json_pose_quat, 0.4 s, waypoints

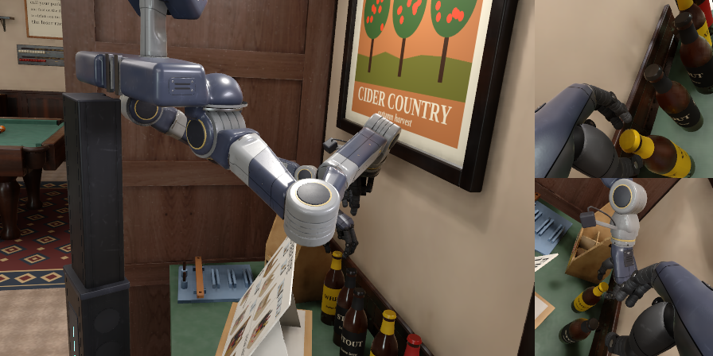R 427 -302 424, 0 1 -100, 54 84 1, 41, tips 15 19 124, 24 74 125, 6 75 125, -10 40 66, -22 39 60. L 520 -184 234, 2 -7 -100, -34 94 -7, 41, tips 15 -19 125, 24 -75 125, 7 -74 126, -10 -40 66, -21 -39 60. Base. Camera -406 -1053 788, 58 77 -27, 81 -59 6
{"right": {"position": [0.427, -0.302, 0.424], "rotation": [0.001, 0.283, 0.959, 0.003], "gripper": 0.041, "thumb": [0.015, 0.019, 0.124], "index": [0.024, 0.074, 0.125], "middle": [0.006, 0.075, 0.125], "ring": [-0.010, 0.040, 0.066], "little": [-0.022, 0.039, 0.060]}, "left": {"position": [0.520, -0.184, 0.234], "rotation": [0.004, -0.175, 0.984, -0.034], "gripper": 0.041, "thumb": [0.015, -0.019, 0.125], "index": [0.024, -0.075, 0.125], "middle": [0.007, -0.074, 0.126], "ring": [-0.010, -0.040, 0.066], "little": [-0.021, -0.039, 0.060]}, "base": [0.000, 0.000, 0.000]}

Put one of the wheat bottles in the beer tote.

{"right": {"position": [0.427, -0.301, 0.424], "gripper": 0.040, "index": [0.024, 0.075, 0.125], "little": [-0.021, 0.039, 0.059]}, "left": {"position": [0.520, -0.185, 0.222], "index": [0.024, -0.074, 0.125], "ring": [-0.010, -0.040, 0.065]}}
